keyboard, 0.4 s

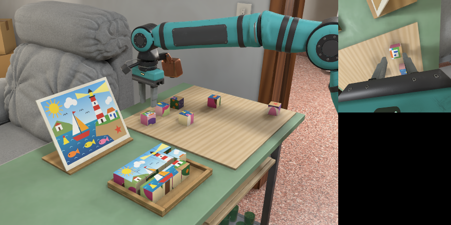R -69 481 1136, 0 100 -1, -74 0 68, 43. Camera 577, 0 42 91, 100 -1 0

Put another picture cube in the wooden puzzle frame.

> f8 w1
